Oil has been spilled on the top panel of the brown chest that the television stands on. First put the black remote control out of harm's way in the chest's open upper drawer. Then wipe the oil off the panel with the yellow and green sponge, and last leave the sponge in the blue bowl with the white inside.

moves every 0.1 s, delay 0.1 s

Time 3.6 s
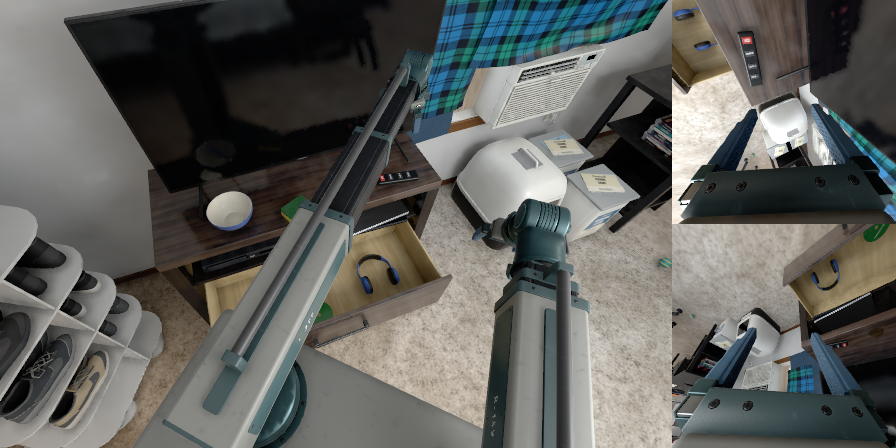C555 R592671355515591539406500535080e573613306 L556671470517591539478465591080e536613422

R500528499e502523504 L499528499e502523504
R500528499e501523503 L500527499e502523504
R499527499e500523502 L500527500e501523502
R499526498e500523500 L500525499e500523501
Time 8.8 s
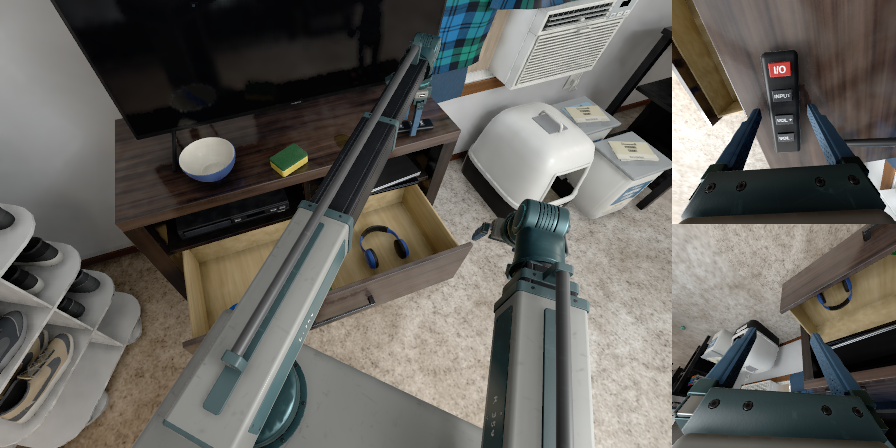C555 R591671355515591540406500535080e573614306 L554677467500600500481500598068e545614444

L500498499500500500460
L500498499500500500460
hold
L500498499500500500460
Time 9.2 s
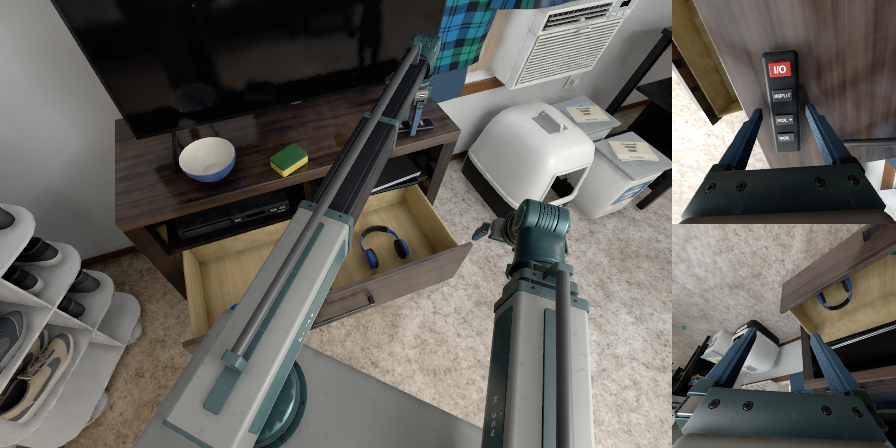C555 R591671355515591540406500535080e573614306 L554677467500600500480500598057e545614444

L500498499500500500460
L500498499500500500490
L500498499500500500490
L500498499500500500490
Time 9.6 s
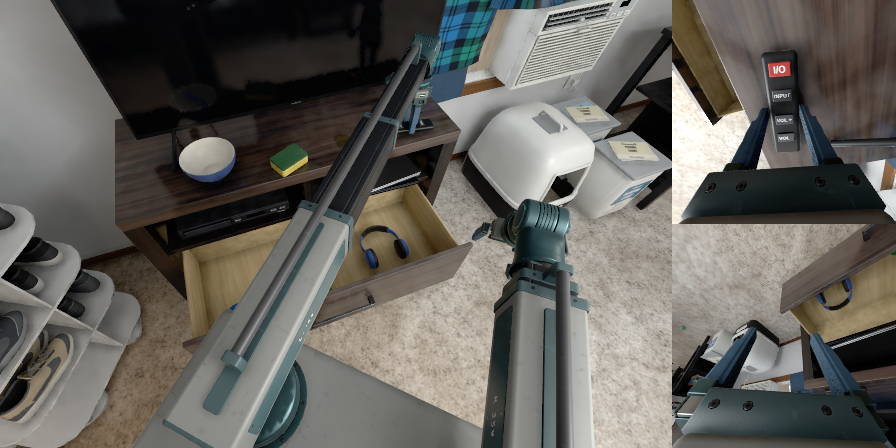C555 R592671355515591540406500535080e573614306 L554677467500600500480500598045e545614444

hold
hold
hold
hold
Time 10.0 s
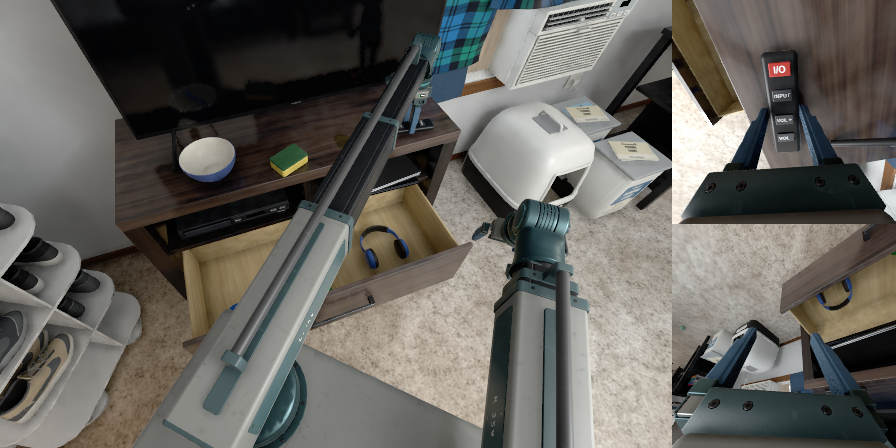C555 R592671355515591540406500535080e573614306 L554677467500600500480500598045e545614444

R500497499 L499496500
R500491499e501493501 L499491500e500493500
R500483499e501485501 L500483499e501485500
R500478499e501480501 L500477499e501480500
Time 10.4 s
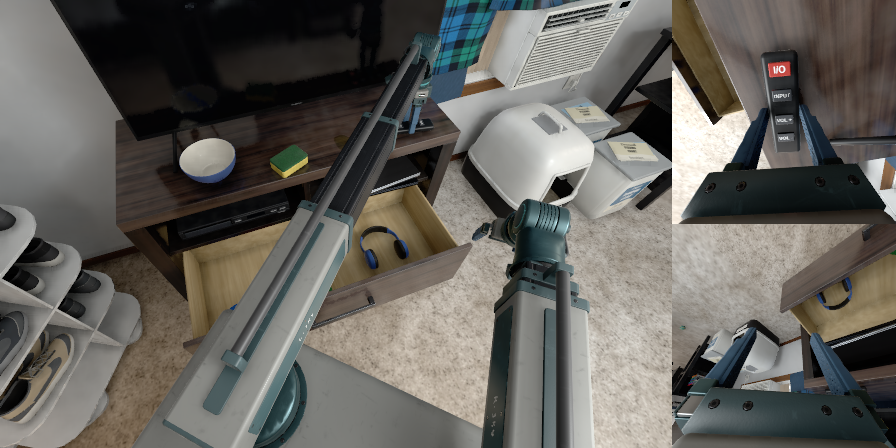C555 R592671355515591540406500535080e573615305 L554677467500600500480500598045e545615444

R500479499e501481501 L500478499e501481500
R500486499e500488501 L499485499e500488500
hold
hold
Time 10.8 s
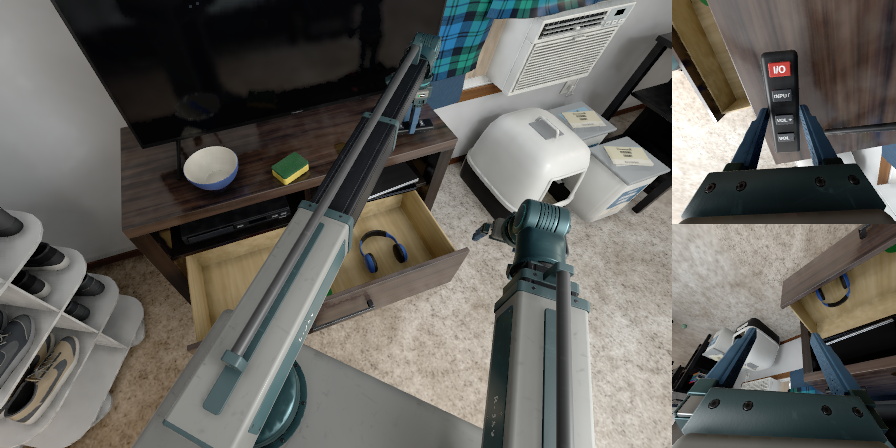C555 R592671355515591540406500535080e573614306 L554677467500600500480500598045e545614444

hold
L496498494503497499500
L492497488506494498500
L487496482509490496500
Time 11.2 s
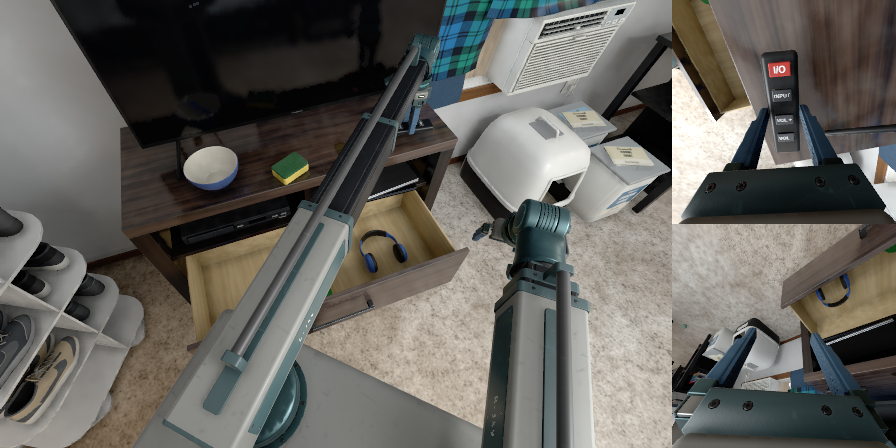C555 R592671355515591540406500535080e573614305 L553677466501600503478498597045e544614442

L484495480510488495500
L483494478511487494500
L483493477511487493500
L483492477510487493500
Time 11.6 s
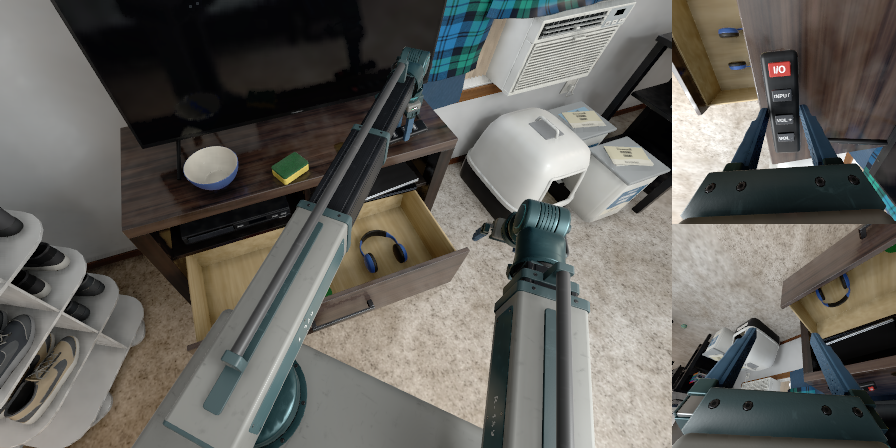C555 R592671355515591540406500535080e573614305 L547676458507598518461486591045e535614425

L484491479510487492500
R499499500 L485491481509487492500
L485490481508487492500
L481493473505486493500
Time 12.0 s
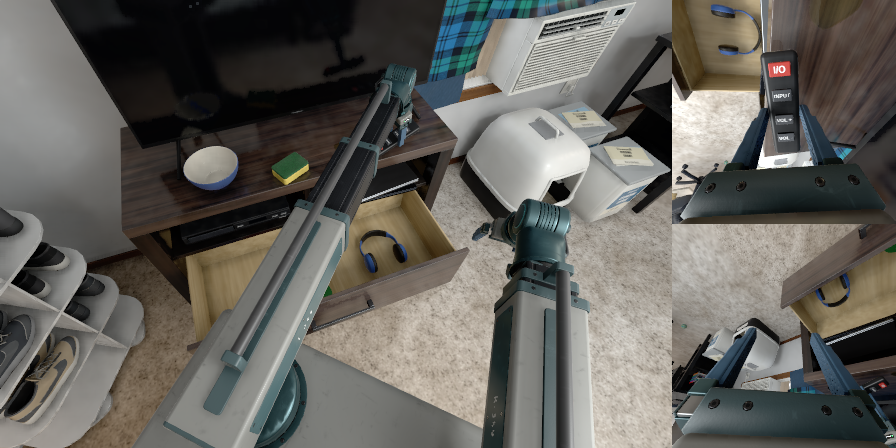C555 R592671355515591539406500535080e573614306 L541673449513594533443480579045e525614407

L476496464501485494500
L474498462498484494500
L475499465497483494500
L477501469495484496500
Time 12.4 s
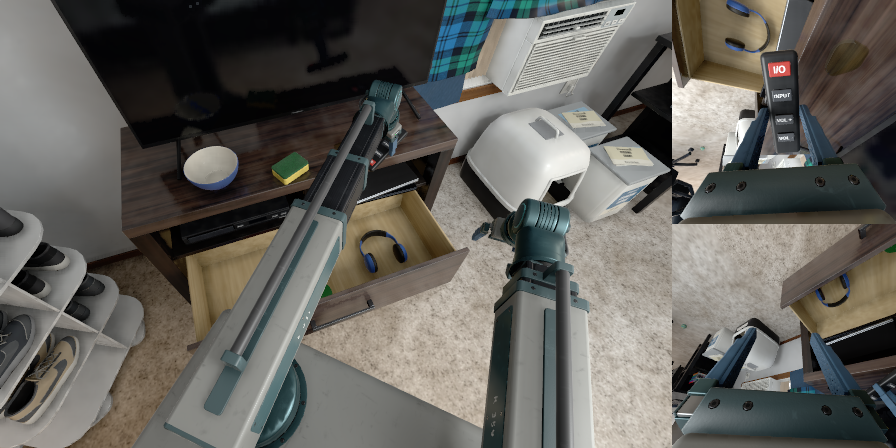C555 R592671355515591539406500535080e573614306 L530672434514592537423487562045e513614387

L478503470493485497500
L479505470491486499500
L480506468489487500500
L481506468487487501500
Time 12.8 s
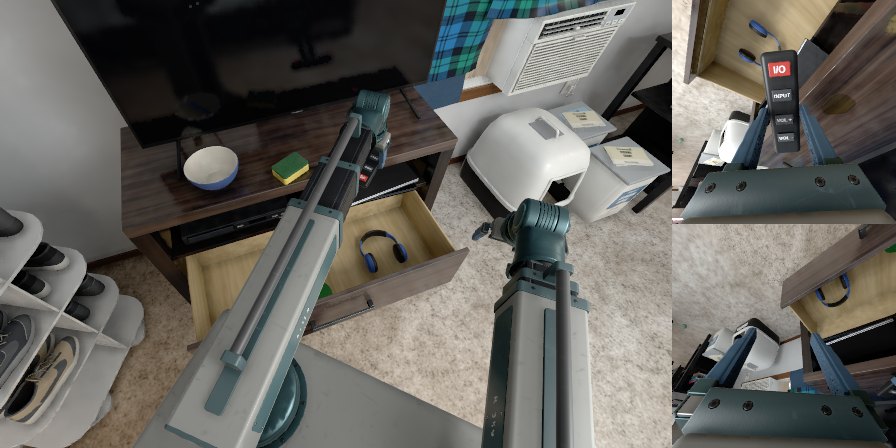C555 R592671355515591539406500535080e573614306 L521674421509596528411496546045e508614380

L481505469487487501500
L481503470488487502500
L481502471488487503500
L482501473489488503500
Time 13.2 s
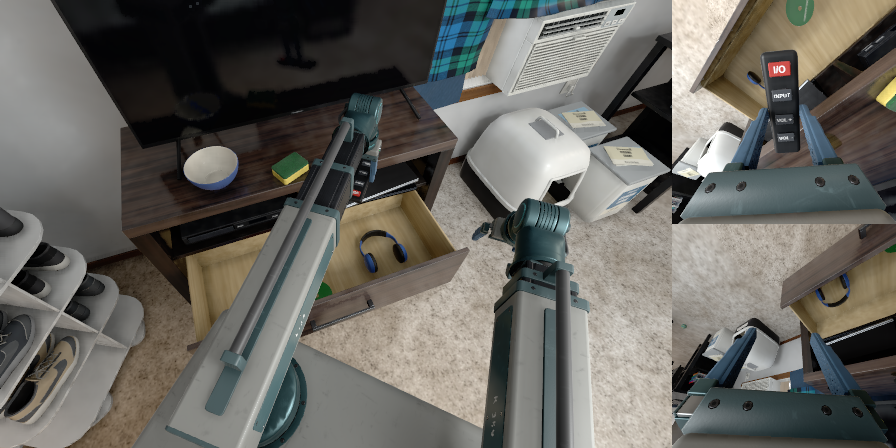C555 R592671355515591539406500535080e573614306 L515676410504599513405500531045e505614378

R500499499 L484500476490489503500
L489499482493492502500
L493499489496495501500
L497499495498498501500
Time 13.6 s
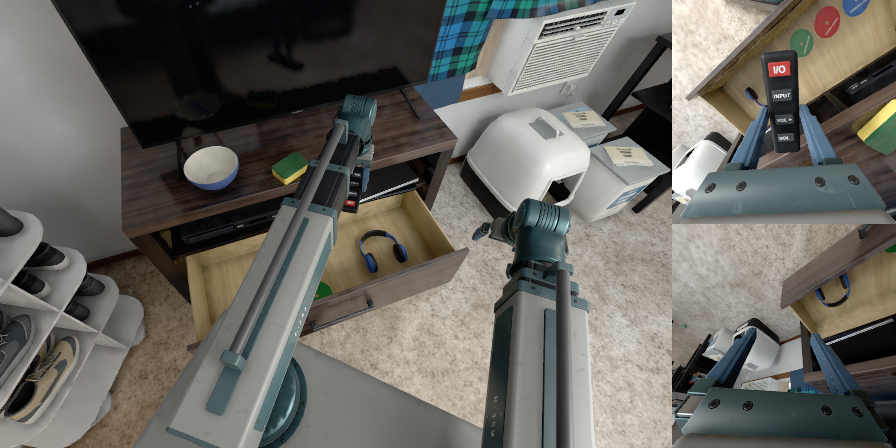C555 R592671355515591539406500535080e573614306 L509677402500600501401500517045e502614377

hold
hold
hold
hold
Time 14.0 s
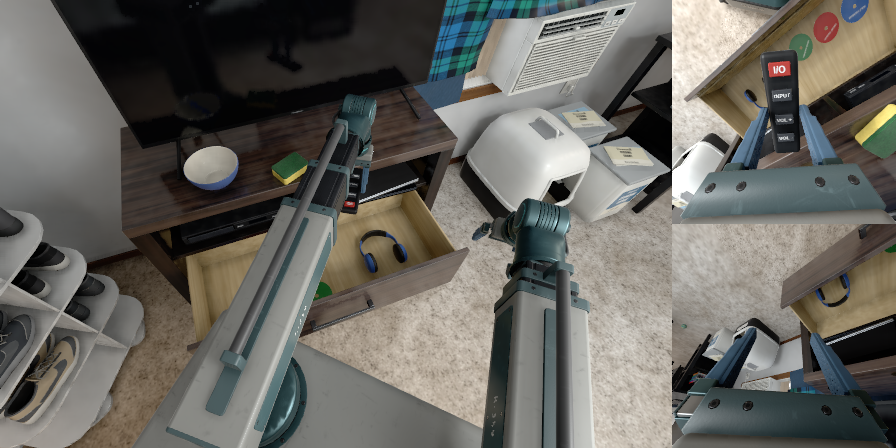C555 R592671355515591539406500535080e573614306 L509677401499600500401499516045e502614377

R500501499 L499500499
R500504499e500505499 L499503499e499505500
R500507499e500509499 L500507499e499509500
R499510499e500512499 L500510499e500512500
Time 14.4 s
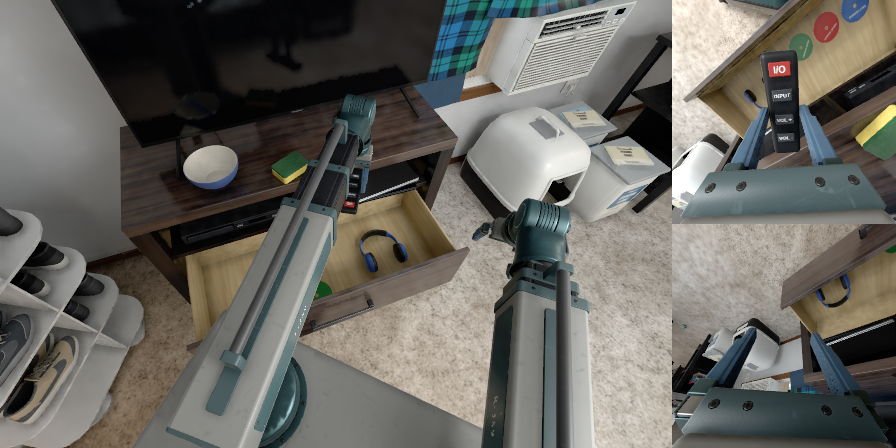C555 R592671355515591539406500535080e573614306 L509677401500600500401500516045e502614377

R499514499e500515500 L500514499e500515500
R500517499e500519500 L500517499e499519500
R500521499e501521501 L500520499e499521500
R500523499e501522502 L500523499e499522500
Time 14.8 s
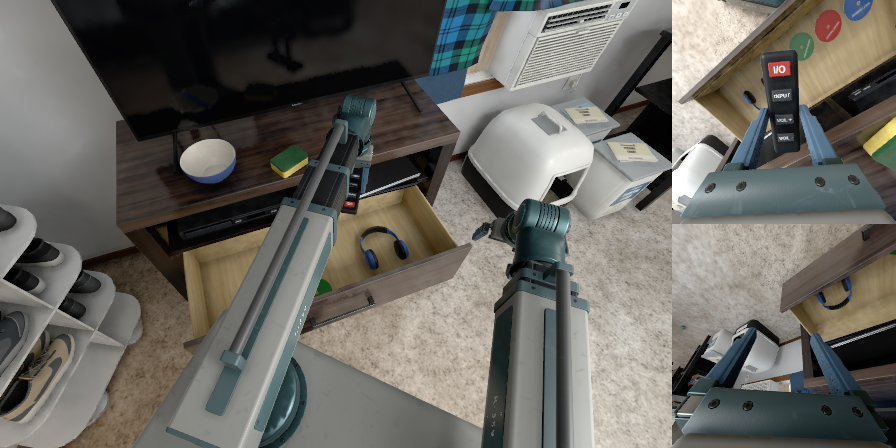C555 R592671355515591540406500535080e573613306 L509677401500600500401500516045e502613377

R500526499e501523503 L500526499e499523500
R500527499e502523504 L499527500e499523500
R500528500e501523504 L499528500e499523500
R499528499e501523503 L500528499e499523500
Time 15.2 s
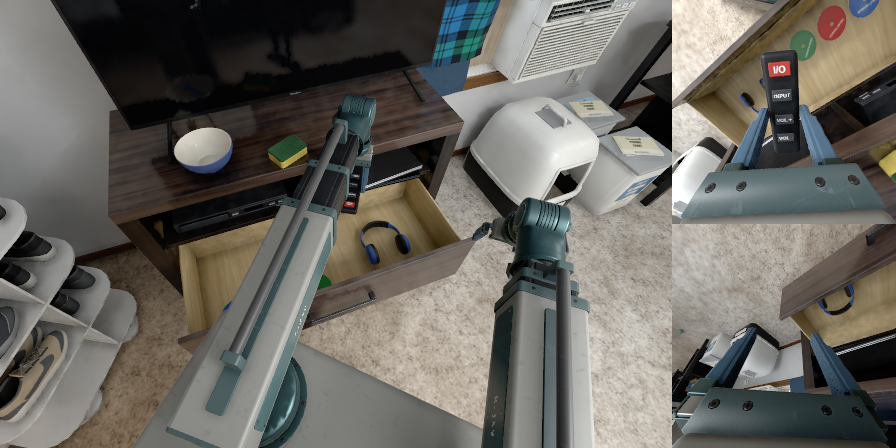C555 R592671355514591538406500535080e573613306 L508677401500600500401500516045e502613377

R499526499e500523501 L500528499e500523499
R500527499e500523500 L500528499e500523500
R500527499e501523501 L500528499e499523500
R500526499e501523500 L500528499e499523500
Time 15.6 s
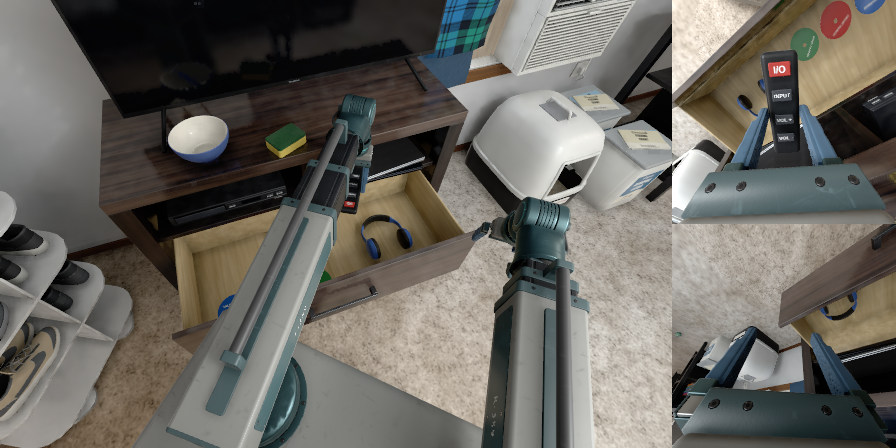C555 R592671355514591538406500535080e573613307 L509677401500600500401500516045e502613377

R500526499e500523500 L500528499e500523500
R500526499e500523501 L500528499e499523500
R500527499e500523501 L500528499e499523500
R499527499e500523501 L500528499e499523500
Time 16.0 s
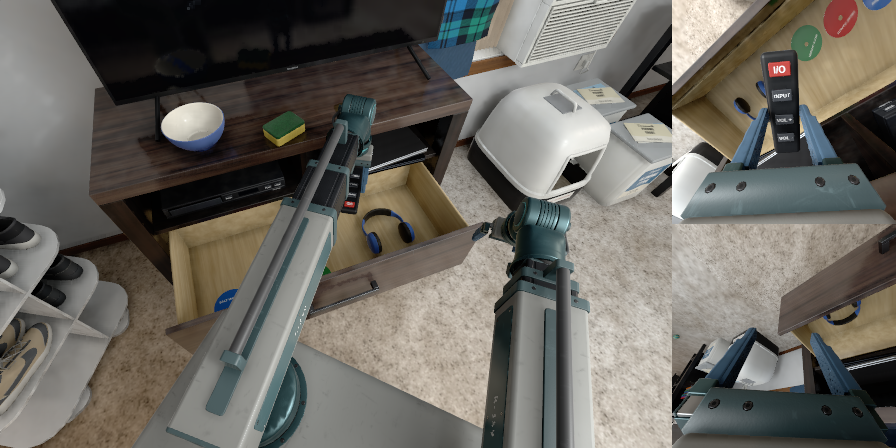C555 R592671355514591538406500535080e573613307 L509677401500600500401500516045e502613377

R500527500e501523501 L500529500e499523500
R500526500e500523500 L500527500e499523500
R500526499e500523500 L499528499e499523500
R499526499e500523500 L499528499e499523499
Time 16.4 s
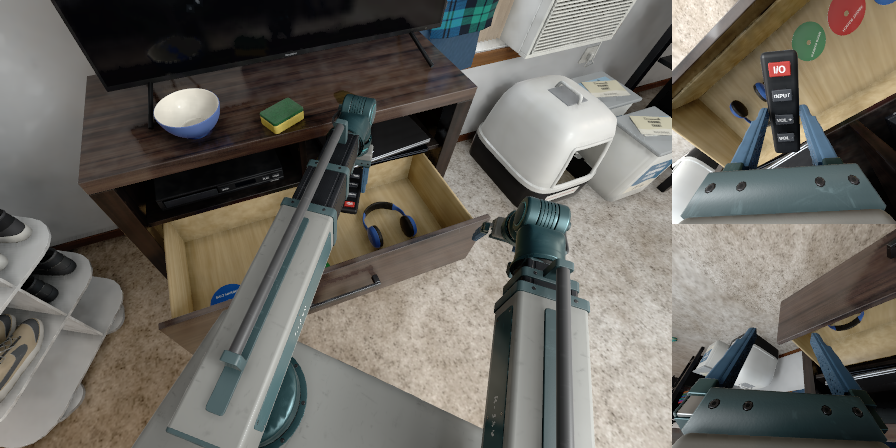C555 R592671355514591538406500535080e573613307 L509677401500600500401500516045e502613377

R499527499e500523501 L500528499e499523500
R500527499e501523501 L500529500e500523500
R500527499e501523501 L500529499e500523500
R500527500e501523501 L500529499e499523500
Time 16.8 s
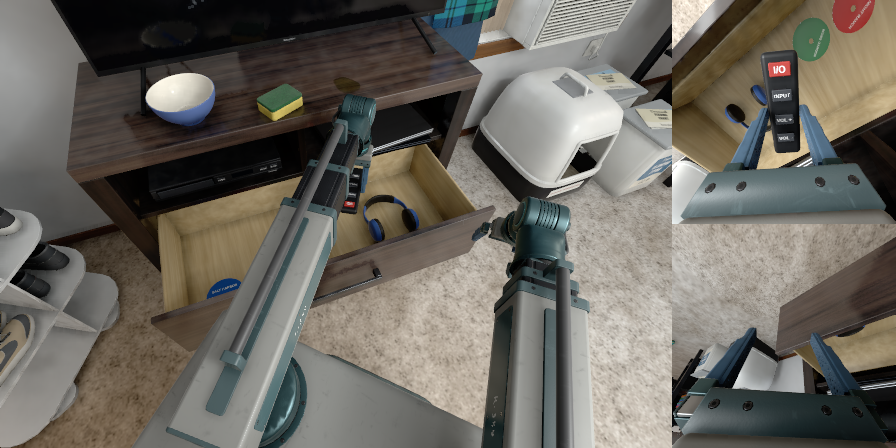C555 R592671355514591538406500535080e573613307 L509677401500600500401500516045e502613377

R500527500e500523501 L500529499e500523500
R500527499e500523500 L500528500e500523500
R500526499e500523500 L500528500e499523500
R500527499e500523500 L500528499e499523500
